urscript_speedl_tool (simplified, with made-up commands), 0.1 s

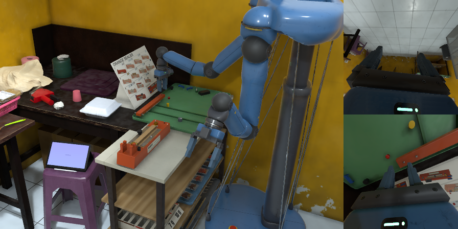R -44 848 2051, 0 100 0, -67 0 -75, 36. L 116 734 1104, -35 83 -44, 78 0 -62, 94. Base. Camera 932, 1 45 89, 100 -2 0

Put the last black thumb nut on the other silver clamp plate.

right: speedl(in_tool([-0.083, -0.235, 0.008, -0.01, -0.02, -0.52]), a=5)
right: rq_move(157)
left: speedl(in_tool([0.000, 0.000, 0.000, 0.00, 0.00, 0.00]), a=5)
left: rq_move(0)
set_base([0.000, 0.000, 0.00])
